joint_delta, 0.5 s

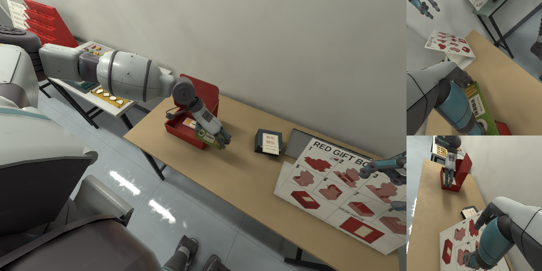R joints 68 88 -55 134 96 -54 -11, 462 -286 335, 0 1 -100, 57 82 1, 39, tips 21 17 153, 22 99 155, 8 54 93. L joints 94 71 -105 124 95 -38 -51, 485 217 147, 15 1 -99, 0 100 1, 119, tips 21 18 150, 30 -131 153, 6 -132 154. Torso joints 534. Base. Camera 133 38 720, 49 30 -82, 52 -85 0

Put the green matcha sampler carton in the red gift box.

R501500501500500498500501t500500500i500500500m500500500 L486569518393673442253495t500495501i500503501m500503500 B500500500
